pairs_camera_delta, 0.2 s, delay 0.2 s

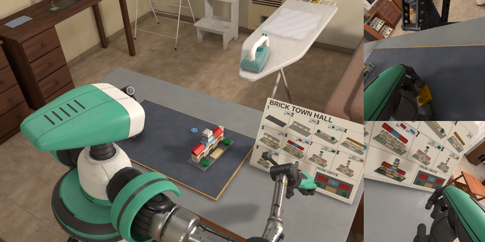R 415 261 1271, 8 76 65, 88 -36 32, 19, tips 17 23 106, 17 70 108, 6 43 74, -10 40 66, -21 39 60. L -231 75 1721, 7 76 65, -25 -61 75, 21, tips 17 -22 106, 17 -72 107, 6 -44 74, -10 -40 66, -22 -39 59. Base. Camera 1148, -8 -76 -64

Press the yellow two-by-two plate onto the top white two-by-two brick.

R: position x=+0 y=+0 z=+0 grip=+1 thumb thumb_x=+0 thumb_y=-1 thumb_z=+0 index index_x=+0 index_y=+1 index_z=+0 middle middle_x=+0 middle_y=+0 middle_z=+1 ring ring_x=+0 ring_y=+0 ring_z=+0 little little_x=+0 little_y=+0 little_z=+0 | L: position x=+0 y=+0 z=+0 grip=-6 thumb thumb_x=+0 thumb_y=-3 thumb_z=+0 index index_x=+0 index_y=+4 index_z=+1 middle middle_x=+0 middle_y=+0 middle_z=+0 ring ring_x=+0 ring_y=+0 ring_z=+0 little little_x=+0 little_y=+0 little_z=+0
